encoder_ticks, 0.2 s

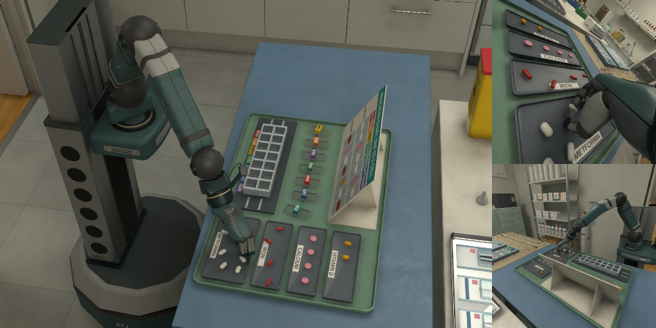R joints 45 27 100 15 5, 503 -422 4, 5 2 -100, 65 -76 2, 3, tips 17 33 106, 18 58 108, 6 43 74. Torso joints 481. Base. Camera 780 -1377 1275, -19 69 -70, 97 23 -3
2563,2353,3183,2223,2107,3,17,33,106,18,58,108,6,43,74,481,0,0,2048

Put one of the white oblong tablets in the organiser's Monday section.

2564,2353,3183,2223,2107,4,17,32,106,18,57,108,6,43,74,481,0,0,2048
